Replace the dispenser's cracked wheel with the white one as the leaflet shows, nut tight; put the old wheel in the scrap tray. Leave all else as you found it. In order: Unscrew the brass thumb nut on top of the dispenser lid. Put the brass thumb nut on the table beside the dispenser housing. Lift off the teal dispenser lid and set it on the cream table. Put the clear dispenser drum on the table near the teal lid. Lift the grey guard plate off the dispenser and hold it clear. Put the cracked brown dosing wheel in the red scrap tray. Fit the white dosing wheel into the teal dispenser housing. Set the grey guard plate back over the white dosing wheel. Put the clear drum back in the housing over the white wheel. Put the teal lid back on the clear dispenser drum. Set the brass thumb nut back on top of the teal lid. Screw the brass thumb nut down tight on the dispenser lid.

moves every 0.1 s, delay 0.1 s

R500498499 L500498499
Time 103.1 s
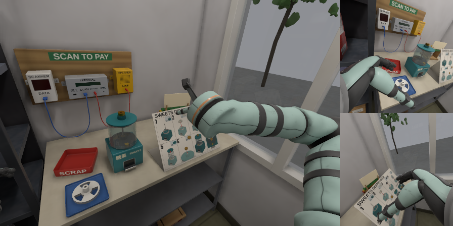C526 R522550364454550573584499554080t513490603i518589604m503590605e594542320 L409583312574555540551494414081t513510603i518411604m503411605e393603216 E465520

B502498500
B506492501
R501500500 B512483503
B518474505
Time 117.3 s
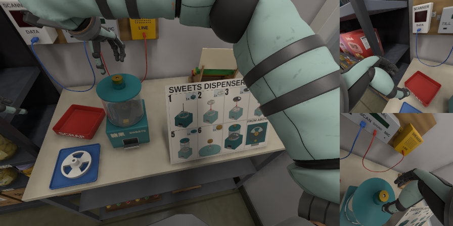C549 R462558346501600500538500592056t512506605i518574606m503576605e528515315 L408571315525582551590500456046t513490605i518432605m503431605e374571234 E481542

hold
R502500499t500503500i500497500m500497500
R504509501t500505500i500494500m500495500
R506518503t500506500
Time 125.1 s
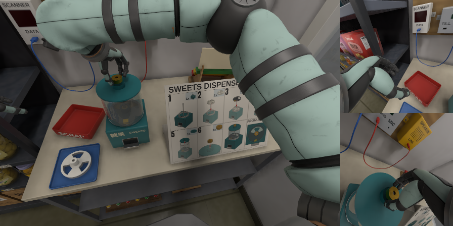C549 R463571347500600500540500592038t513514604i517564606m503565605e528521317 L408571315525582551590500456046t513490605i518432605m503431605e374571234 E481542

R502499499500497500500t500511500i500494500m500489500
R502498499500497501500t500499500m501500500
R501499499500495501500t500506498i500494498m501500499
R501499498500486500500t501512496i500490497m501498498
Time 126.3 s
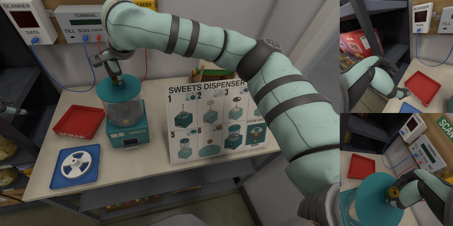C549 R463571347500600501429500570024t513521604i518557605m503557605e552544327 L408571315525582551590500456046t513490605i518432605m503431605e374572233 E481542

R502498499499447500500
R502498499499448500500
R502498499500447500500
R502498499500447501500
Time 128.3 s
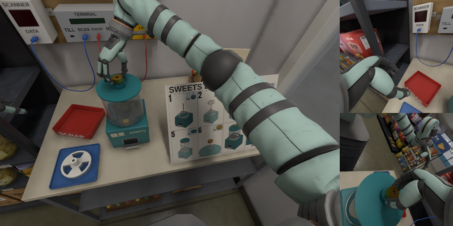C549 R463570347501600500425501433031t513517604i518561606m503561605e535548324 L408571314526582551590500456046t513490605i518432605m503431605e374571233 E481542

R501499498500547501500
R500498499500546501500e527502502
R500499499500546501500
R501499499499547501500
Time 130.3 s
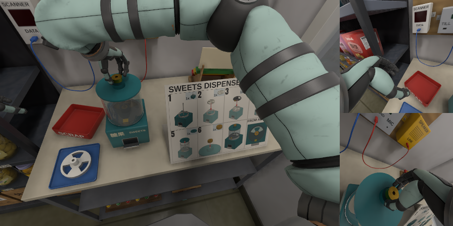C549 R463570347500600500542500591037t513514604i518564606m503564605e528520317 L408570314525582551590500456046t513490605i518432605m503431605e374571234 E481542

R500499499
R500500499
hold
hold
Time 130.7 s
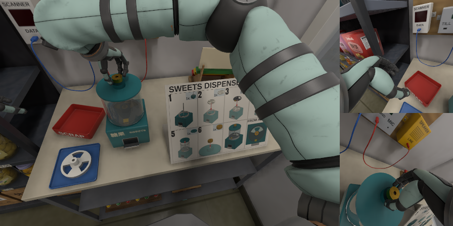C549 R463570347500600500542500591037t513514604i518564606m503564605e527520317 L408570314525582551590500456046t513490605i518432605m503431605e374571234 E481542

hold
R502498499500498500500t500506500i500493500m500495500
R502498499500497500500t500511500i500488500m500489500
R502498499500497500500t499512500i500488500m500488500
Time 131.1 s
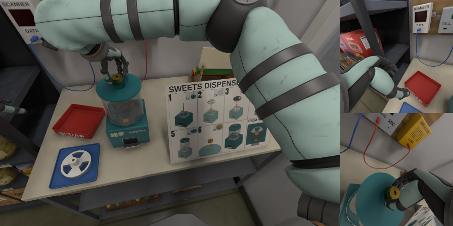C549 R463570347500600500540500591033t513516604i518561606m503562605e528520317 L408570314525582552590500456046t513490605i518432605m503431605e374571234 E481542

R501498499500497500500i500498499m500498500
R501499498500497500500t500504499i499495498
R501499498500495500500t501510497i499491497m501498498
R501499499500487500500t501514495i499486496m501494497
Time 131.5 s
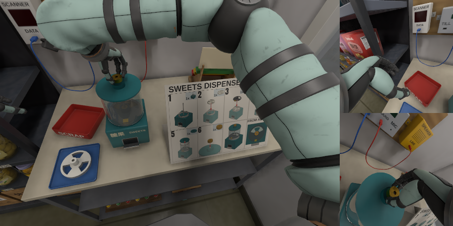C549 R463570347500600500536500593026t513521605i518559606m503560606e529521317 L408570314525582551590500456046t513490605i518432605m503431605e374571234 E481542

R502499499500476500500t501513496
R503498498500465501500m500493498
R503498498500458501500t500514496i499488497
R503498498500454500500
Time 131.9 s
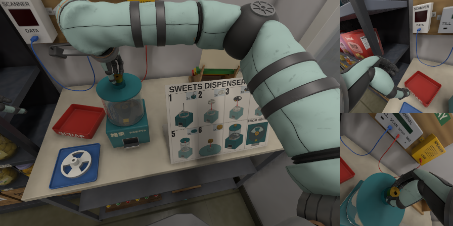C549 R463570347500600500495500600023t515522604i518556605m503558605e538526322 L408570314526582551590500456046t513490605i518432605m503431605e374571234 E481542

R502498498500453500500t499515496
R502498499500454500500t498514496
R502498499500454501500
R503498500500453501500e512531502
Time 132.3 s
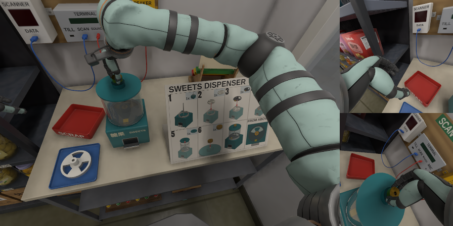C549 R463570346501600500432500573022t515522604i518556606m503558605e551539326 L408570314525582552590500456046t513490605i518432605m503431605e374571233 E481542

R503498500500453500500
R502498500500453500500
R502498501499454500500
R502498501499454500500
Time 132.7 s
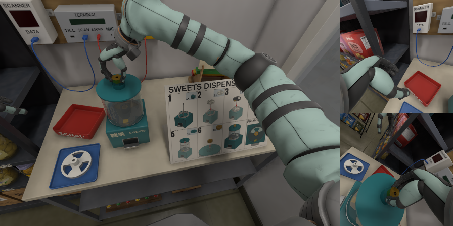C549 R463571346501600501401501511022t515521604i518555606m503557605e553550327 L408571315525582552590500456046t513490605i518432605m503431605e374571234 E481542

R502498501500453501500t497515496
R501498501500453501500
R501498501500453500500
R500498501500454499500
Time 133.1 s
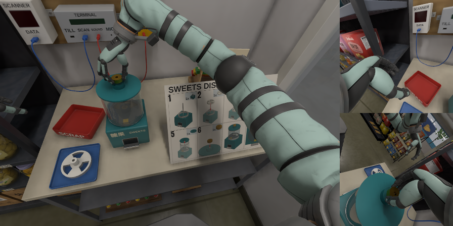C549 R463571347500600500417500444022t515522604i518556606m503557605e541551326 L408571315525582552590500456046t513490605i518432605m503431605e374571234 E481542

R500498500500457499500t495515495
R500498500500472500500
hold
R500498499501498500500
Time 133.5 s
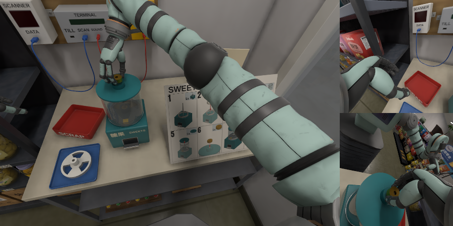C549 R463571347500600500455499411022t515522604i518556606m503557605e521542319 L408571315525582552590500456046t513490605i518432605m503431605e374571234 E481542

hold
hold
R500499499500500500500
Rt494514496m501494498
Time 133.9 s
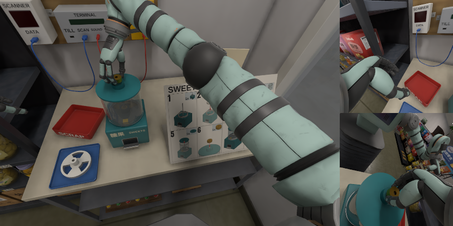C549 R463571347499600500455500410022t515522604i518556606m503558605e520542319 L408570315525582552590500456046t513490605i518432605m503431605e374571234 E481542

hold
hold
R499499499500502499500t495513496i499489497m500495498
R499498499500503499500t498506499i500495499m500498500
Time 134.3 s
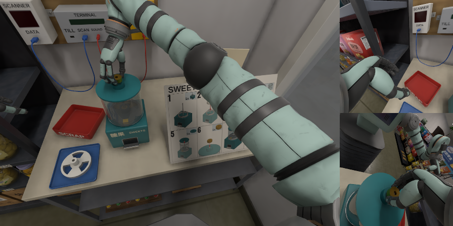C549 R463571347499600500455500411022t514522604i518556606m504558605e520542319 L408571315525582552590500456046t513490605i518432605m503431605e374571234 E481542

R499498499500503500500t501500500i500501500m499500500
R499499499500504500500t500499500m500501500
R499499499500513500500t500499500i499502500m500502500
R500498498500523500500t499498500i499502500m500502500
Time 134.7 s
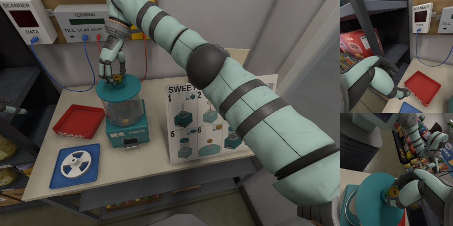C549 R463571347500600500449500414026t516520604i519558606m503559605e523543320 L408571315525582551590500456046t513490605i518432605m503431605e374571234 E481542

R502498498500534500500t499497500i500503500m500504500
R502498498500543500500t498494500i500507500m500505500
R502498498500546501500t498494500i500505500
R501498498499547501500t498497500i499503499
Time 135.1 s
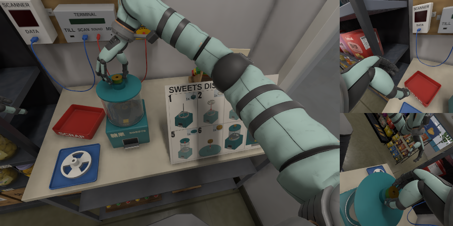C549 R463571347501600501411501454035t514515605i518563606m503563605e539550325 L408571314525582551590500456046t513490605i518432605m503431605e374571233 E481542

R501499499499547501500t499500500
R500499499500546501500
R500499499500546501500
R500498499500546500500
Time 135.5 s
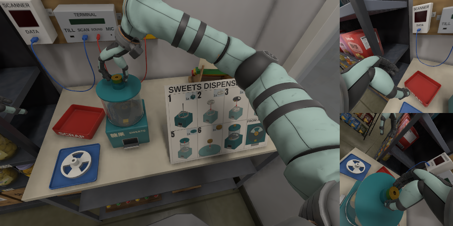C549 R463571347500600501405500531038t513514605i517565605m503565605e554547327 L408571315525582551590500456046t513490605i518432605m503431605e374571234 E481542

R500498499499546500500
R500498499500546501500e486479498
R500498499500547501500
R501499500500547500500
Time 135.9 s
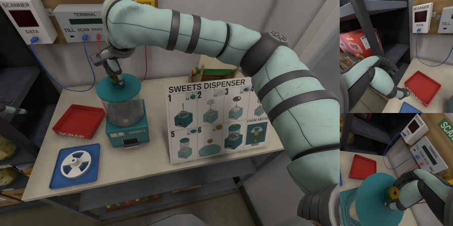C549 R463571347500600500440500580038t513514605i517565605m503565605e552539326 L408571315525582551590500456046t513490605i518432605m503431605e374571234 E481542

R501498500500547500500
R501498499500547500500
R501498499500547500500
R501498499500544500500
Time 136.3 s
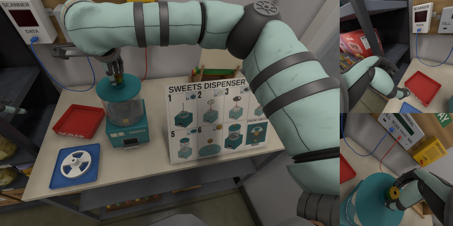C549 R463571347500600500507500600038t513514605i517565605m503565605e539526322 L408570314525582551590500456046t513490605i518432605m503431605e374571234 E481542

R501497499500527500500
hold
R502499499500501500500
hold
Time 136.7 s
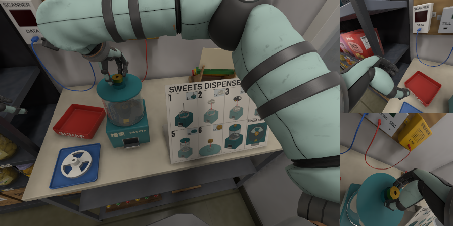C549 R463570347500600500539500592038t513514605i517565605m503565605e529519317 L408571315525582551590500456046t513490605i518432605m503431605e374571234 E481542

Rt500503500i500498500m500497500
R501498499500499500500t500509500i500492500m500491500
R501498499500497500500t500512500i500489500m500488500
R502499499500497500500t500508500m500492500
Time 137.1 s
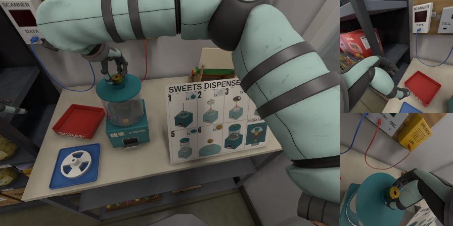C549 R463570347500600500538500592029t513518605i517561605m503560606e528519317 L408570315525582552590500456046t513490605i518432605m503431605e374571234 E481542

R502499499500497500500t500504499i500499500m500499499
R501499498500497500500t500510497i500496499m501498498
R501499498500495500500t501516495i500493497m501496497
R502499499500487500500
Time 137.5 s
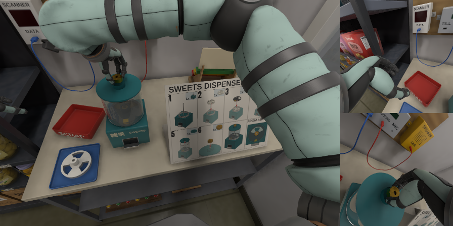C549 R463570347500600500533500594024t514522605i518558606m503559605e529520317 L408570314525582551590500456046t513490605i518432605m503431605e374571234 E481542

R502498499500476500500t500513496i500491497m500493498
R502498499500464500500t499510498i500493499
R502499499500456501500
R502498499500453501500i499493499
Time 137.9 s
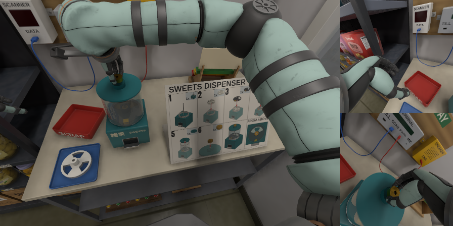C549 R463570347500600500491500600023t514522604i518557605m503558605e538525322 L408570315526582551590500456046t513490605i518432605m503431605e374571234 E481542

R502498499500452500500t499513496i499493498
R502499499500452500500t499515496i499492498
R502499499500452500500t500517495i500491497m501493498
R502498500500452500500
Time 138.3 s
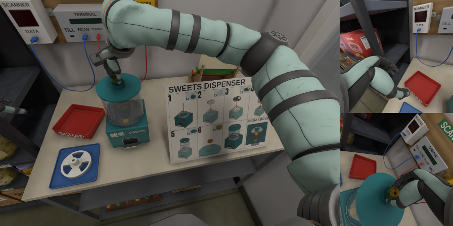C549 R463570346501600501427500568023t514522605i518557605m503558605e552539326 L408570314525582552590500456046t513490605i518432605m503431605e374571234 E481542

R501498500499452500500e498526501
R501498500499452501500t499517495
R501499500499452501500
R501498500500451500500
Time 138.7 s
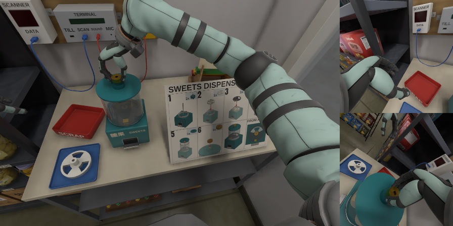C549 R463570347500600501400500503023t515522605i519557605m504557605e553549327 L408570315525582552590500456046t513490605i518432605m503431605e374571234 E481542

R501498500500451500500
R500499500499452500500
R500498499499455500500
R500498499500472500500
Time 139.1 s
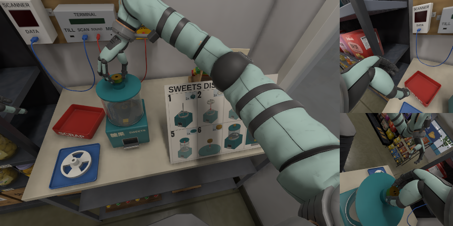C549 R463570347500600500424500436023t515522604i519557605m504557606e539549325 L408570315525582552590500456046t513490605i518432605m503431605e374571234 E481542

R500498499500490500500
R500498498
Rt496516495
R501499499500500500500
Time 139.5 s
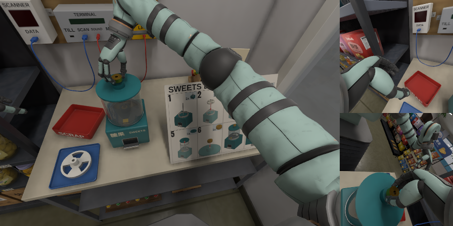C549 R463570347499600500435499424023t515522604i519557605m504557606e531546323 L408570315525582552590500456046t513490605i518432605m503431605e374571234 E481542

hold
hold
hold
R500498499500502499500t497514496i499492498m500494498
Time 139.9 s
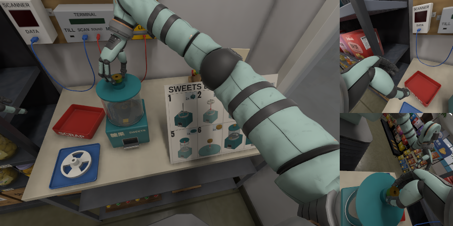C549 R463570347499600500436500424023t514522604i519557605m504558606e531546323 L408570315525582552590500456046t513490605i518432605m503431605e374571234 E481542

R499498499500503499500t499506498i499497499m500497499
R499498499500503499500t500499500i500501500m500501500
R499498498499504499500t500499500
R499498498499513500500t500499500i500502500m500502500
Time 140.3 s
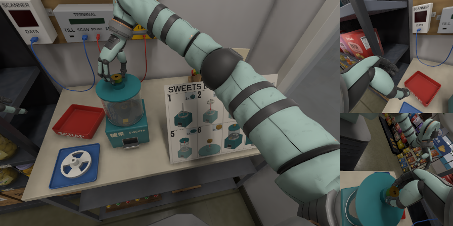C549 R463570347500600501433500426025t515520604i519558605m504559606e531546324 L408570315525582552590500456046t513490605i518432605m503431605e374571234 E481542

R500499498500523500500t500499500i500502500m500503500
R502499498500535500500t499496500i500505500m500505500
R502498498500544500500t499495500i500506500m500505500
R501498498500548501500t498495500i499504501
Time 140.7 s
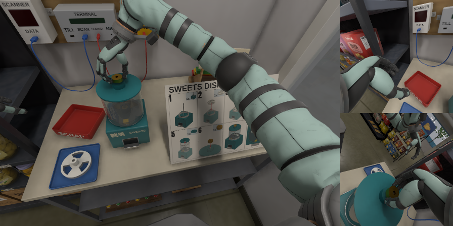C549 R463570346501600501408501460032t515517605i519562605m504562606e542550325 L408570314525582551590500456046t513490605i518432605m503431605e374571233 E481542

R501498498500549501500t498498500
R500498499500548501500i499500500
R500498499499548501500
R500499499499548501500
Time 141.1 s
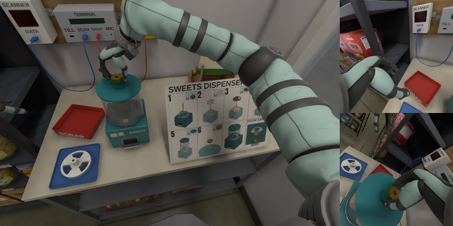C549 R463570347501600501405500532038t513514605i518564606m504565606e554546327 L408570314525582551590500456046t513490605i518432605m503431605e374571234 E481542

R500499499500549500500
R500498499500549500500
R500498500500549500500
R500498500500549500500
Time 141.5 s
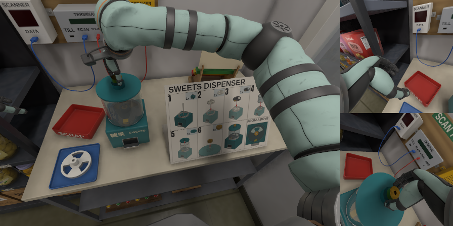C549 R463571347500600500452500588038t513514605i518564605m504565606e551534326 L408570315525582551590500456046t513490605i518432605m503431605e374571234 E481542

R500498499500549500500
R501498499500549500500
R501497499500546500500
R501497499500528500500
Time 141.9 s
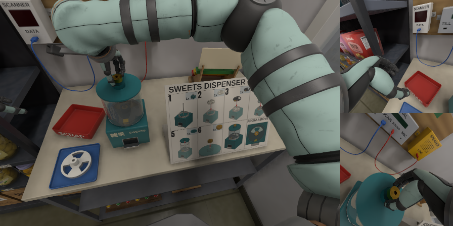C549 R463571347499600500523500597038t513514605i518564605m504565606e535521320 L408571315525582551590500456046t513490605i518432605m503431605e374571234 E481542

R502498499500510500500
hold
R502498499
Rt500503500i500498500m500496500
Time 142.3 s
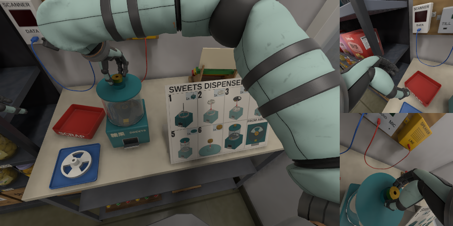C549 R463570347500600500539500592038t513514605i518564605m504565606e528517316 L408570315525582551590500456046t513490605i518432605m503431605e374571234 E481542

R501498499500498500500t500509500i500492500m500491500
R501499499500497500500t500512500i500488500m500487500
R501499499500497500500t500504499i500495500m500499499
R501499499500497500500t501504498i500500499m500499498
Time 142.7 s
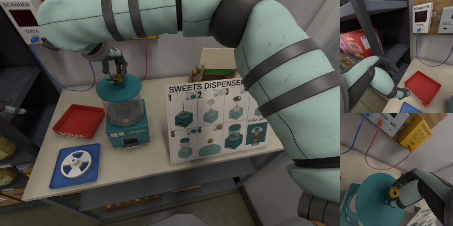C549 R463570347500600500537500593026t513520605i518558606m504559607e529518316 L408570315525582552590500456046t513490605i518432605m503431605e374571234 E481542

R501499498500497500500t501510497i500497498m500498497
R501499498500495500500e504506504
R501498499500487500500t500510498i500494499m500495499e513512509
R501498499500476500500t500509498
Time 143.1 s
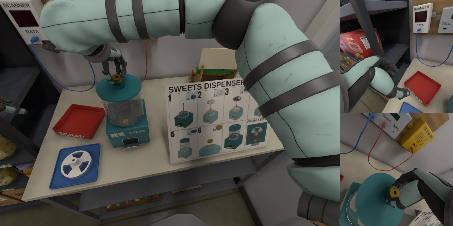C549 R463571347500600500529500596026t513521604i518559605m503560605e530519317 L408571315525582552590500456046t513490605i518432605m503431605e374571234 E481542

R502498499500464500500
R502498499500456500500
R501499499500453501500
R501498499500452501500t500511498i499493499m500495499
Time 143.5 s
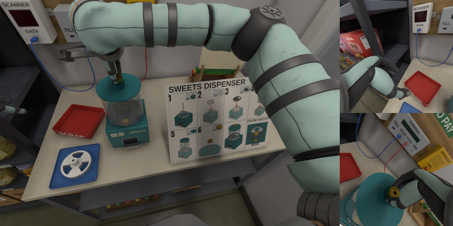C549 R463570347500600500473500596025t513521604i518559605m503559605e542528323 L408570314525582551590500456046t513490605i518432605m503431605e374571234 E481542

R502498499500452500500t500513497i499492498
R502499500500452500500t499514496m500495498
R502499500500452500500
R502499500500452500500t498514496
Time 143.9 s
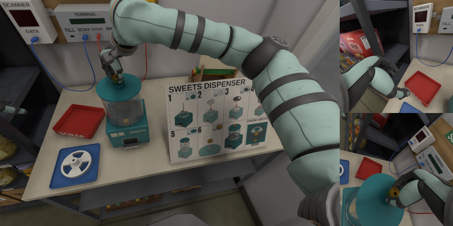C549 R463570346500600500416500554022t515522604i517556605m503558605e554541327 L408570315525582552590500456046t513490605i518432605m503431605e374571234 E481542

R502499501499452500500t497514496
R502498501499452500500t496513496
R501498501500452500500
R500499501500452500500
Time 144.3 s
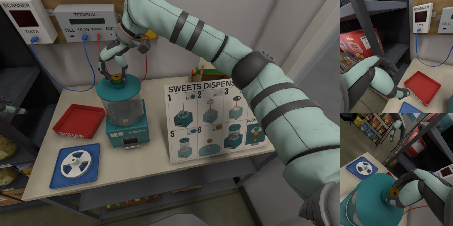C549 R463570347500600501401500484022t516522604i517557605m503558605e551549327 L408570315525582552590500456046t513490605i518432605m503431605e374571234 E481542

R500499501499452500500
R500498500499454499500t494513496i500493498
R499498500500471500500
hold
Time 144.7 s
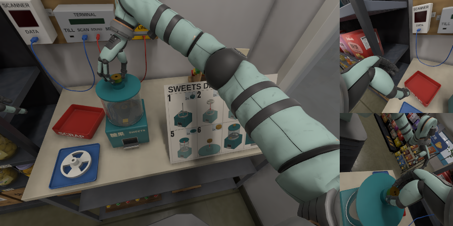C549 R463570347499600500432499426022t516523604i518557605m503558605e534547324 L408570315525582552590500456046t513490605i518432605m503431605e374571234 E481542

Rt493512496m501495499
hold
R500499499500500500500
hold
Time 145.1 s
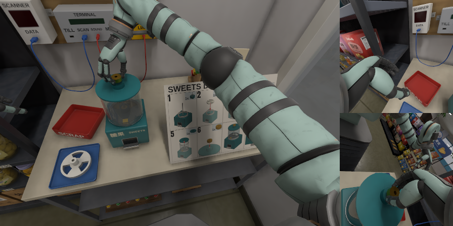C549 R463570347499600500435499424023t515523604i518557605m504558605e531546324 L408570315525582552590500456046t513490605i518432605m503431605e373571234 E481542

hold
hold
R498499499500501499500t494510497i500494499m500495499
R498498499500503498500t498504499i500497499m500498499
R498498499t500499500i500501500m500501500
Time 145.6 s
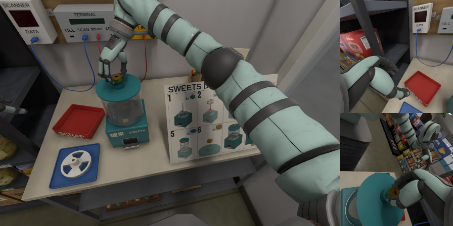C549 R463570347499600500435499424023t514522604i518557605m504559605e532546324 L408570315525582552590500456046t513490605i518432605m503431605e374571234 E481542

R498499499500504499500
R499499499500513500500t500499500i499502500m500502500
R500498498500523500500t499499500i499502500m500503500
R501498498499535500500t499496500i500504500m500505500
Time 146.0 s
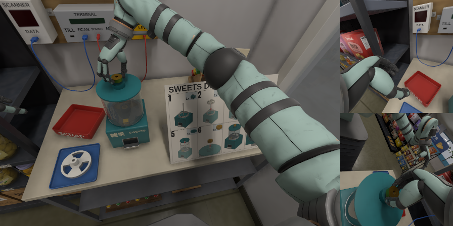C549 R463570347500600501427500432028t515519604i519559605m504560605e535547324 L408571315525582551590500456046t513490605i518432605m503431605e374571234 E481542

R501498498499543500500t499495500i500504500
R501498497500547500500t499495500
R501498497500547501500t499497500i500502500
R500499498500547501500t499499500
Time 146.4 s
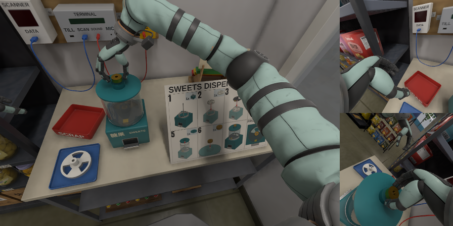C549 R463570346501600501401501486036t513515604i518563605m504564605e550548327 L408570314525582551590500456046t513490605i518432605m503431605e374571233 E481542

R500499499500547500500
R500498500500547500500
R500498499500548501500
R500498499500548501500
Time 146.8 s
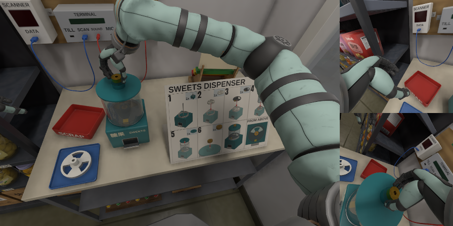C549 R463570346501600500416501555038t513514604i518564605m504565605e555539326 L408570314525582551590500456046t513490605i518432605m503431605e374571234 E481542

R500498500500548501500
R500498499500548500500
R501498499500548500500
R501498499500548500500
